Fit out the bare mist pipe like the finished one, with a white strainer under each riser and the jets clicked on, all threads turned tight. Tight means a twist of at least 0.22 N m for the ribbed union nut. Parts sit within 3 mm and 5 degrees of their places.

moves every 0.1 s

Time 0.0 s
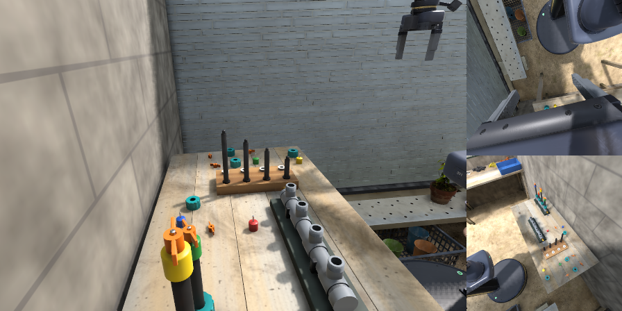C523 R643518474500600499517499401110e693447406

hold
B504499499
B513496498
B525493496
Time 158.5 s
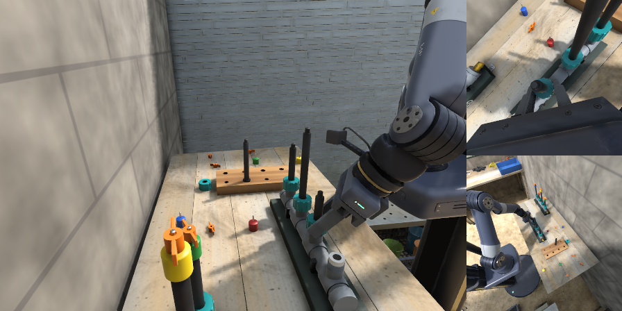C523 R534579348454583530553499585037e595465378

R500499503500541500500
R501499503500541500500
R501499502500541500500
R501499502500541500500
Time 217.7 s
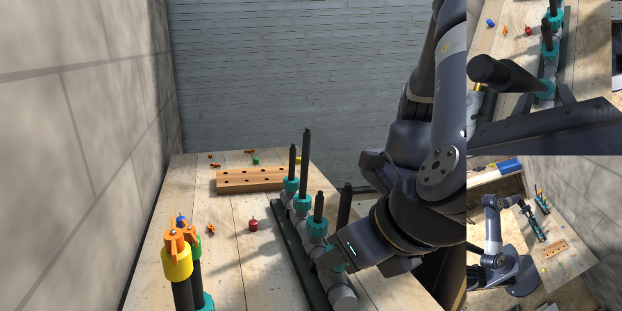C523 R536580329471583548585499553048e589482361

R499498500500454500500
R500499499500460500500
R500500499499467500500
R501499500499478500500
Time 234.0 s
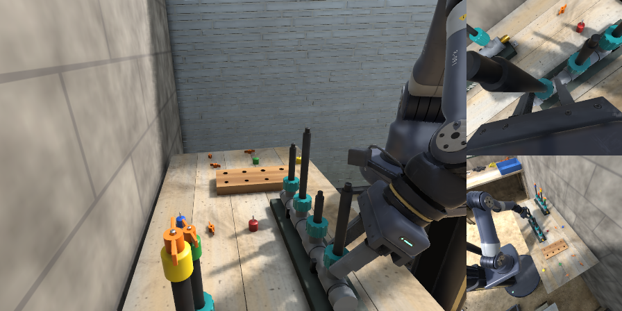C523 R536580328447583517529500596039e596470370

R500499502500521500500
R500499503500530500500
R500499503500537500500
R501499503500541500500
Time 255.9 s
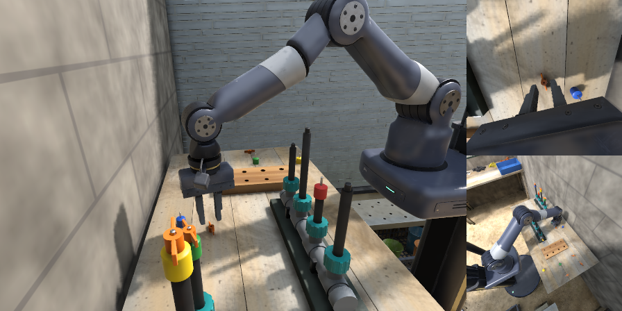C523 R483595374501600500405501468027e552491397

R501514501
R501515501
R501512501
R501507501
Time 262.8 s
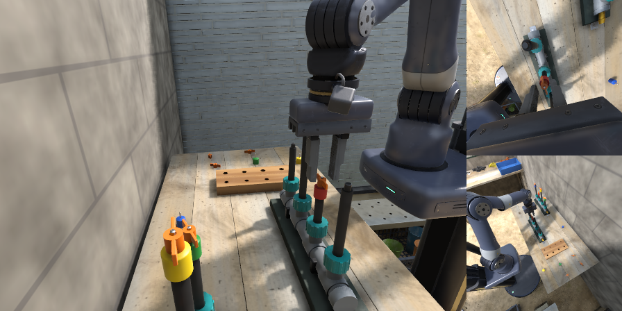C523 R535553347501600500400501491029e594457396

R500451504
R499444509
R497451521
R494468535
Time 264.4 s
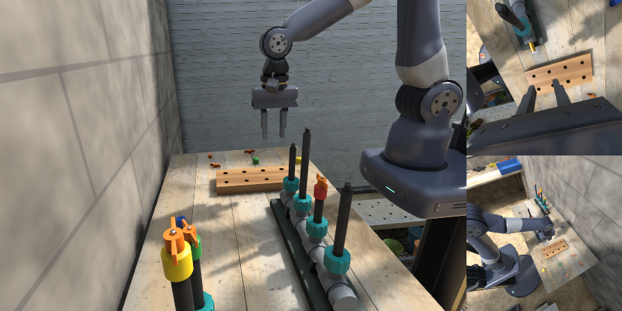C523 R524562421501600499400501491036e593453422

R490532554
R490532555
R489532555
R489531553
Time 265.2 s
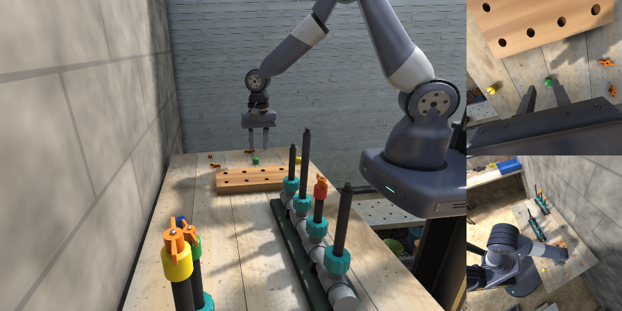C523 R518587463501600499400501491036e573467442

R498506511
hold
hold
hold
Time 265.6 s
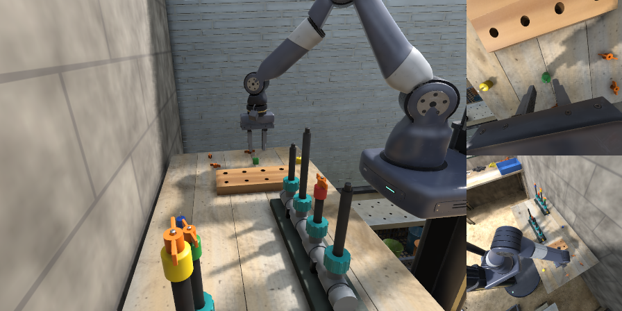C523 R518589466501600500400501491036e572468444

hold
hold
R501500499
hold
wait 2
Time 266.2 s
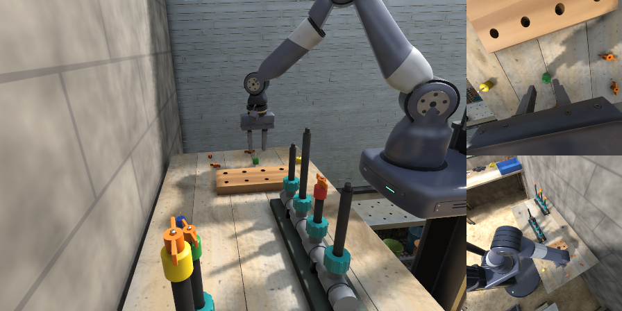C523 R518589465501600500400501491036e572468444

R499508500
R497516499
R497522499
R498523500
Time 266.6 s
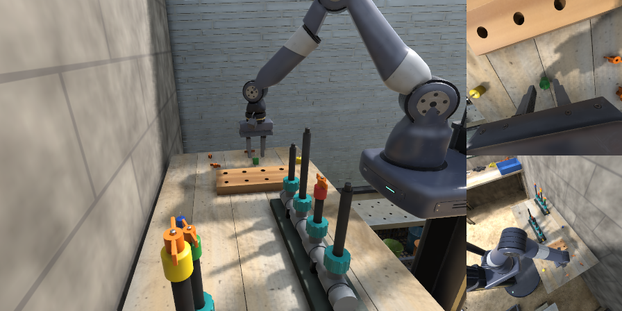C523 R517596465501600500400501491036e568471445

R500519500
R500511500500501501500
R501505500
hold
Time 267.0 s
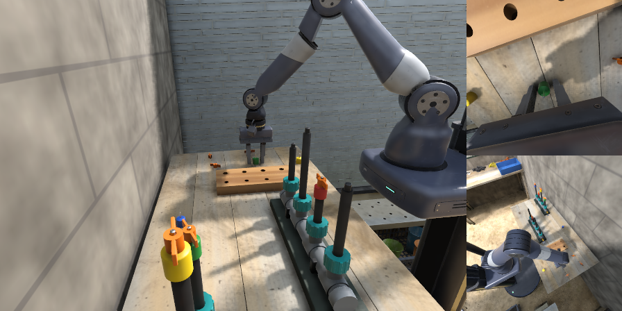C523 R516601465500600500400500492036e565475446

hold
R501499500500500500476
hold
hold
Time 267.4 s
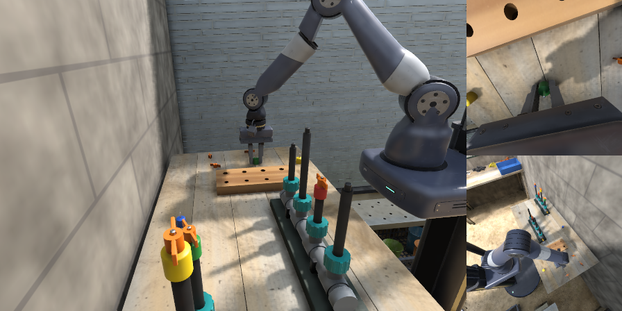C523 R517601465500600500400500492021e565475446

hold
hold
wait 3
R501493499
R501485497
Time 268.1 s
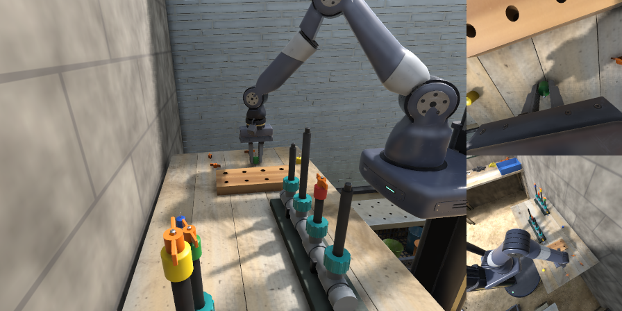C523 R517599465500600500400500492021e565474446

R504475487
R507469474
R509466463
R511467456
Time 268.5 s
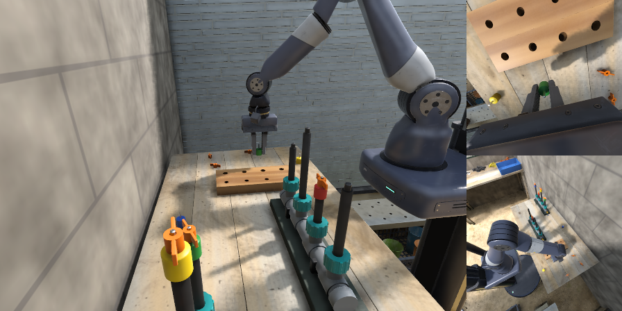C523 R519586453500600500400500492021e573466438

R512467451
R512468451
R512468452
R512468452
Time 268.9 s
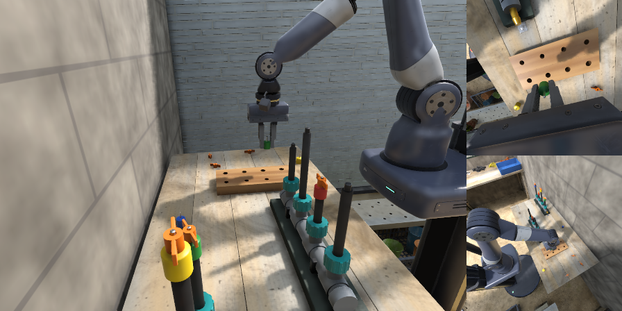C523 R523572431500600500400500492021e585457427

R512468451
R511468452
R511467452
R511468451
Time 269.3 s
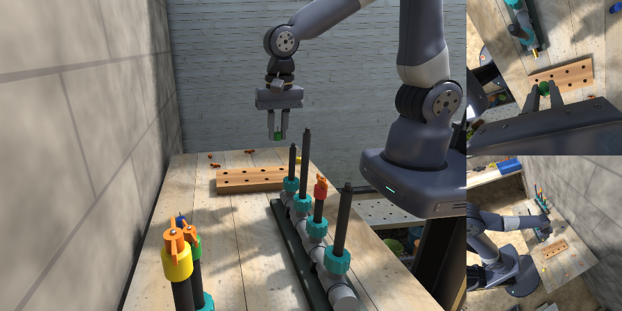C523 R527558410500600501400500492021e596452419

R511470452
R511472454
R510482459
R508493467
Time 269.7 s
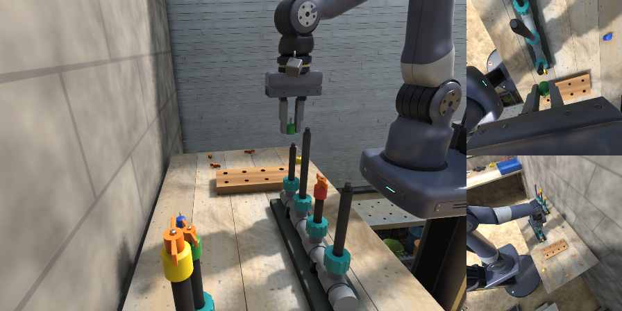C523 R530548391500600501400500492021e602450415

R504502480
R502507492
R501506499
R500502500
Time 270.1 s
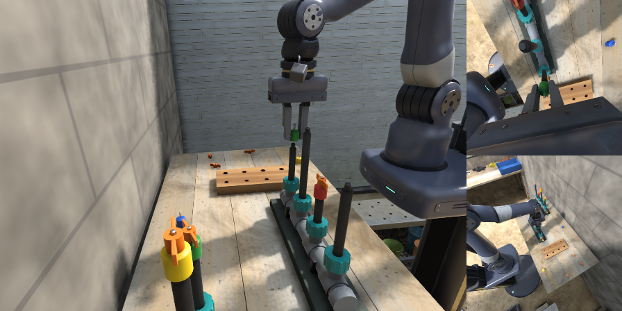C523 R531550387500600500400500492021e601451413

hold
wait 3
R500499502
hold
R500500502
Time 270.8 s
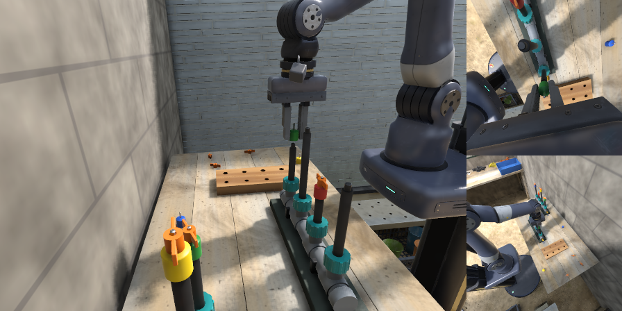C523 R531550387500600500400500492021e601451413

hold
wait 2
R501500501
R501502501500499500500
R501504500
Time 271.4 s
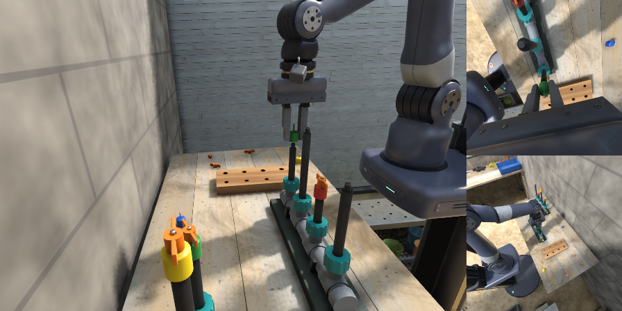C523 R531551387500600500400500491021e601451413

R501505500
R501505501
R500505501
R500505501
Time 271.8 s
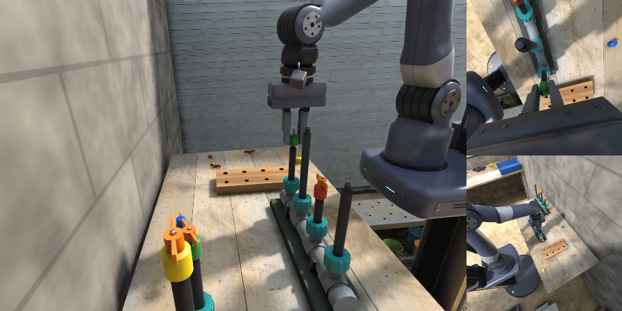C523 R531554387500600500400500491021e600451413

R500505501
R500504501
R500504501
R500505501
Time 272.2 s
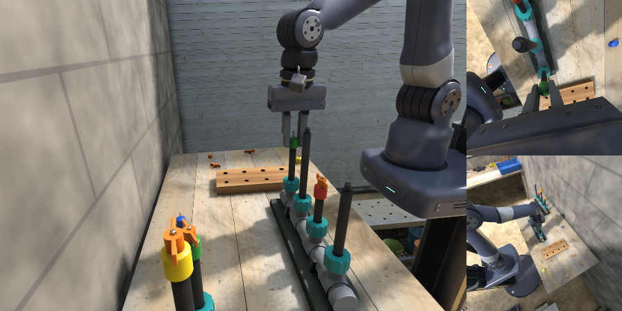C523 R531555387500600500400500491021e599452413

R500507501
R500510501
R500511501
R500500501
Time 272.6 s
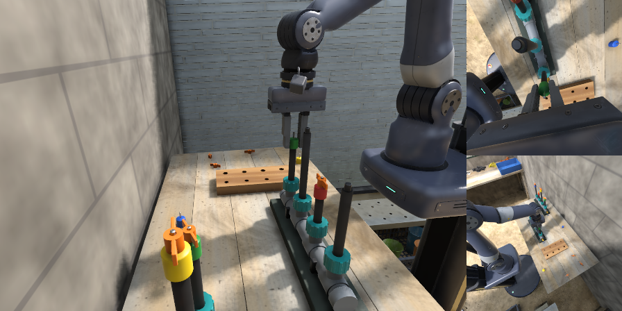C523 R531555387500600500400500491021e599452412

hold
hold
hold
hold
hold
R500498501
hold
hold
R500499501
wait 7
R500500501500500500515
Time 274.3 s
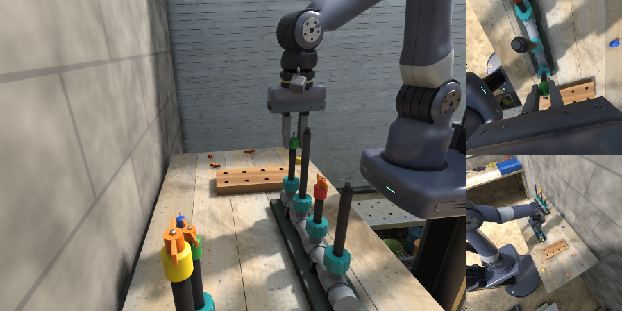C523 R531555387500600500400500491021e599452412

hold
hold
hold
R501497501
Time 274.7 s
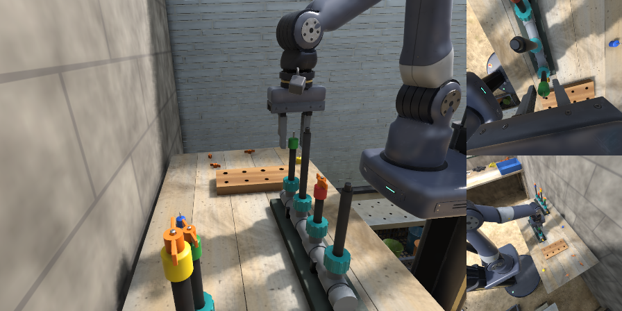C523 R531555387501600500400501491036e599452412

R501490500
R501482501
R500472502500499500500
R497469505500498500491
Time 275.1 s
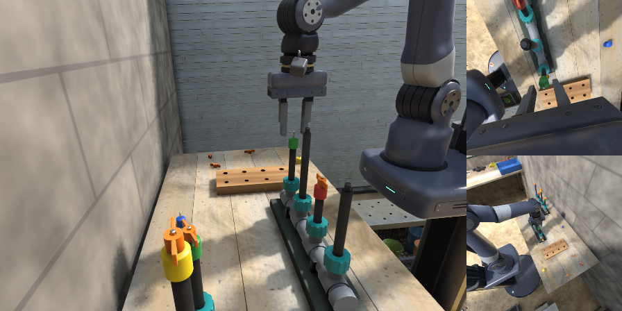C523 R531546388500600500400500490036e602451414

R489477516500495499500
R480491528500492499500
R472510538500488500500
R468525543500485500500
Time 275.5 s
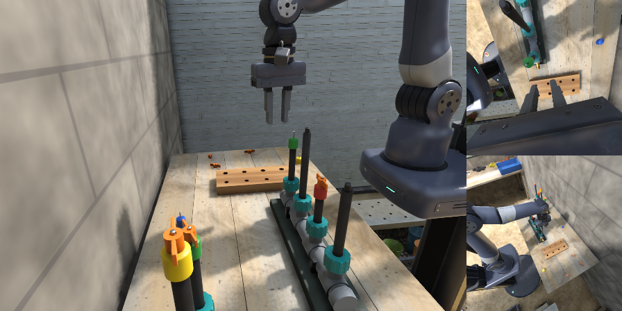C523 R522546401501600500403501476027e599451416

R467532544500482500500
R467535544500480500500
R468535544500479501500
R468536544500479501500
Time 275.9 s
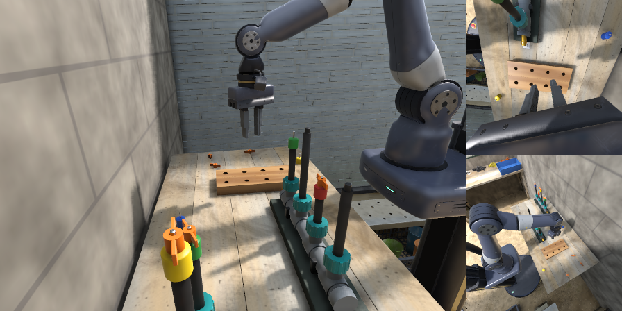C523 R508561420501600499414501449027e583458421

R467536544500478501500
R467535543501478501500
R468535543501479501500
R468535543500481500500
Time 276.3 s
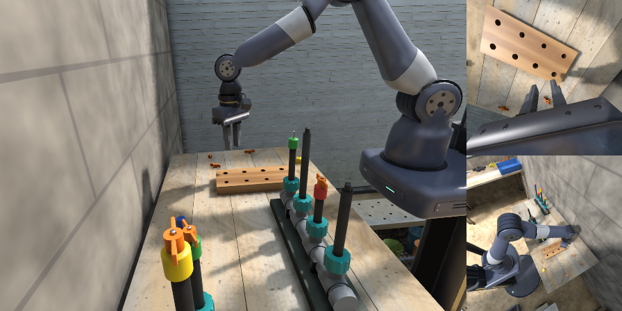C523 R495576439501600499434500425027e567469429

R468535543500482500500
R470533541501484501500
R474528535501488501500
R479523528500491501500
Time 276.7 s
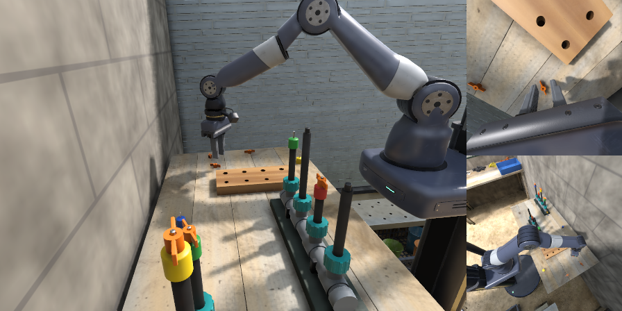C523 R483590456502600500452500413027e554485439

R486515519500495501500
R492508511500497501500
R496503504
hold
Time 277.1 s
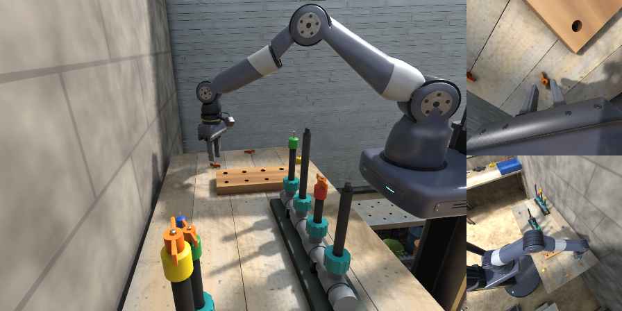C523 R480594461501600499455500411027e550491442

R501499500
hold
R501500500
R501505499501499500500
R501511499501498500500
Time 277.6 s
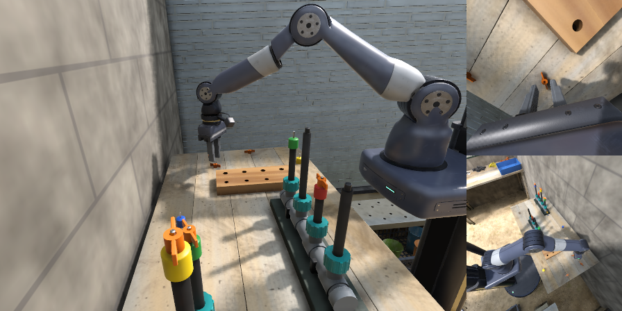C523 R480595461501600500456500410027e550491442

R501515499500498500500
R501515500500498500500
R501511500
R501506500
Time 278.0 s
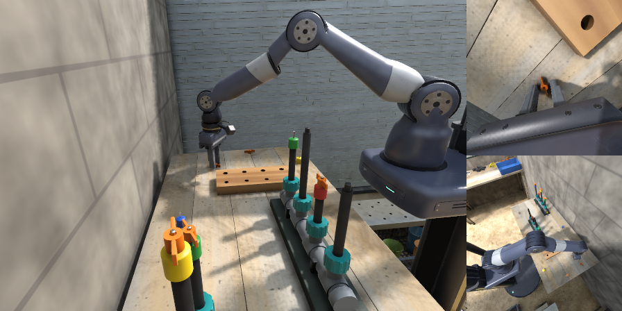C523 R480601460501600500458501409027e548495442

hold
hold
R501499500500500501482
hold
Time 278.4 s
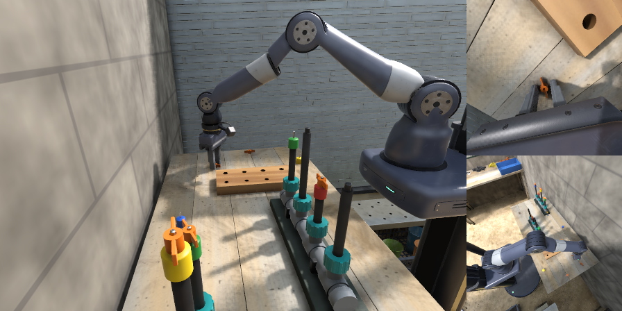C523 R480602460501600500458501409025e548495442

hold
hold
hold
hold
R501499500500500500495
R501499500500500500504
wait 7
R501499499
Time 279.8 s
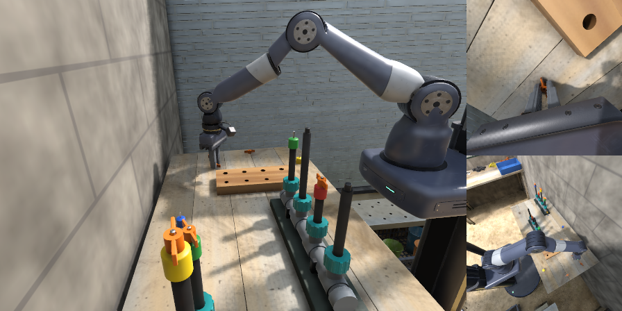C523 R480602460501600500458500409013e548495442

hold
hold
R502498500
R502492500
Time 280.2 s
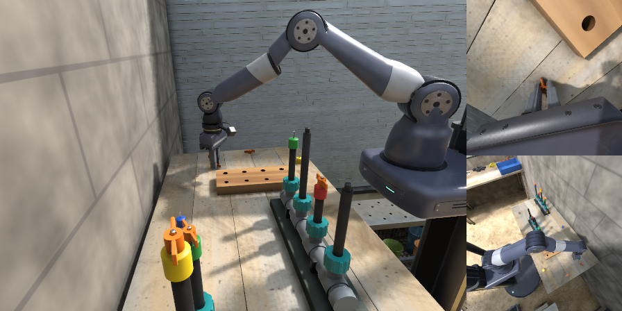C523 R480601460501600500458500409013e548494442

R503484497500502500500
R511473487500505500500
R520465475500509500500
R528462465500513500500
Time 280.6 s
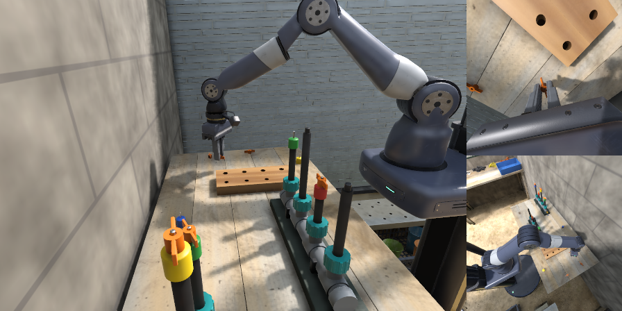C523 R486589452500600501449501414013e553485438

R532463459499516499500
R534463456499518499500
R534464456500520499500
R534464457500521500500
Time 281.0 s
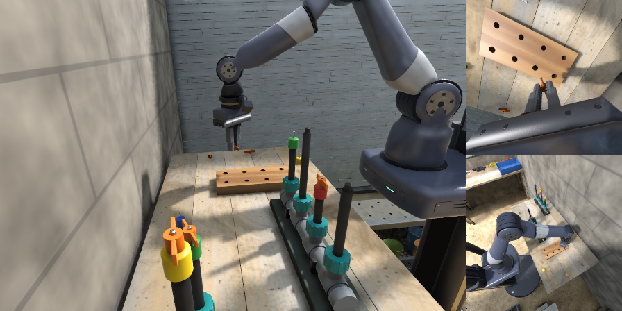C523 R499573433501600501427501431013e567469428

R534463457500522500500
R534464457499522499500
R534464456499522499500
R533464457500521500500
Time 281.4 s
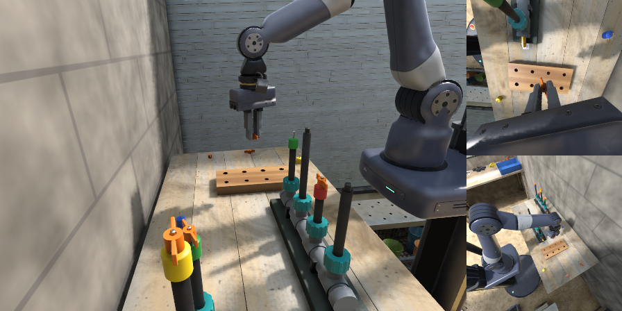C523 R512558414501600500409501458013e584457420

R534463456500520500500
R534464456499519499500
R533467458499517499500
R529477463499513500500
